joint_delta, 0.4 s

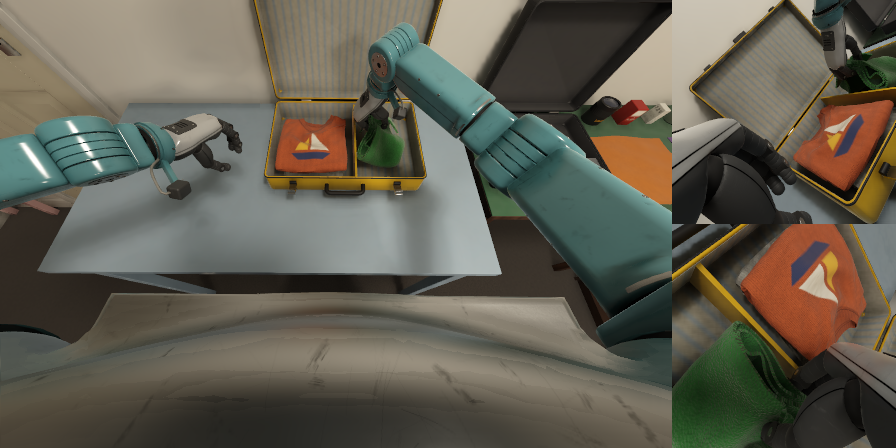R joints 71 9 -61 59 45 -78 -45, 628 -116 99, 25 -55 -80, 24 83 -49, 8, tips 16 37 124, 21 60 124, 4 60 125. L joints 67 76 -76 136 32 -47 56, 451 228 178, 24 -10 -97, -89 38 -26, 28, tips 15 -25 124, 21 -68 125, 4 -69 125. Torso joints 302. Base. Head 1 66. Camera 130 0 554, 41 0 -91, 1 -100 0

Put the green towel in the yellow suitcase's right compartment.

R497461488449482524502492t500510497i500496499m500498499 L500500500500500500500499t500500500i500500500 B500500500
